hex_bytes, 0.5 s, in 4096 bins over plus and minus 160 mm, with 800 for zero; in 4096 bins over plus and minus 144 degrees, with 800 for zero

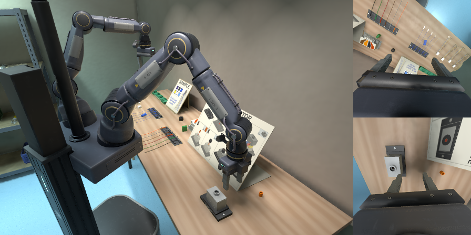R 182 564 561, -1 100 0, 86 1 51, 56. L -189 301 1260, 0 100 0, -81 0 59, 110. Base. Camera 669, -2 46 89, 100 4 0

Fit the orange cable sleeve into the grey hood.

626D679387FC7FF795B83800800800800800800000800800800
